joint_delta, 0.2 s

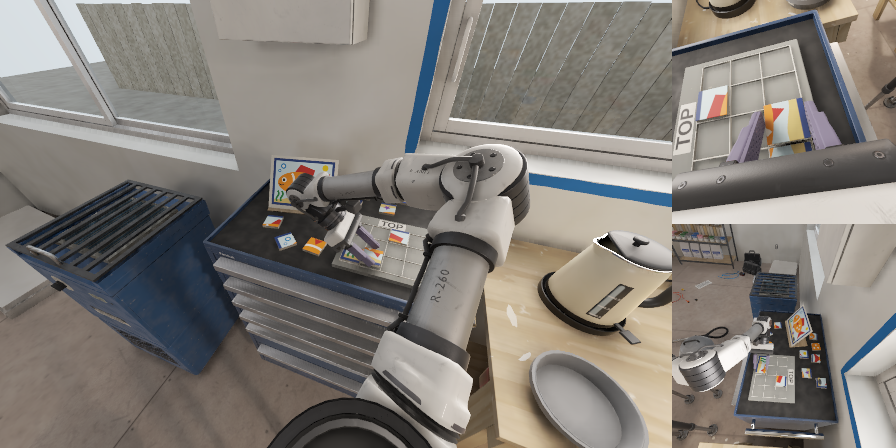R joints 31 115 -111 105 -80 113 167, 677 -25 1006, -16 -75 -64, -98 21 0, 49. Torso joints 669. Base. Camera 253 11 1468, 74 9 -66, 13 -99 0

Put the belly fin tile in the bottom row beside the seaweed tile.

R491507477499504479499490
